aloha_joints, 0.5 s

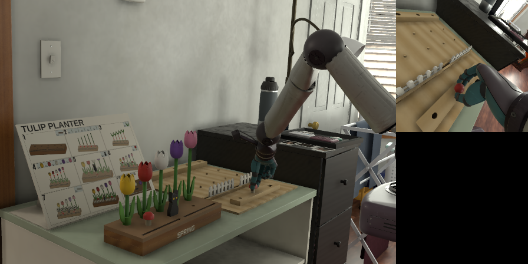R joints -29 47 -38 105 -23 17 99, 578 -86 53, 17 6 -98, 36 -93 0, 24, tips 15 27 125, 24 65 126, 6 66 125, -10 40 66, -21 39 60. Torso joints 613. Base. Camera -197 1248 495, 60 -78 -17, -79 -61 5
[-0.514, 0.814, -0.665, 1.827, -0.397, 0.294, 1.733, 0.25, 0.015, 0.027, 0.125, 0.024, 0.065, 0.126, 0.006, 0.066, 0.125, -0.010, 0.040, 0.066, -0.021, 0.039, 0.060, 0.613, 0.000, 0.000, 0.000]

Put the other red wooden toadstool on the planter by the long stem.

[-0.514, 0.814, -0.665, 1.827, -0.397, 0.293, 1.733, 0.07, 0.016, 0.037, 0.123, 0.023, 0.059, 0.125, 0.006, 0.061, 0.125, -0.010, 0.040, 0.064, -0.021, 0.040, 0.058, 0.613, 0.000, 0.000, 0.000]
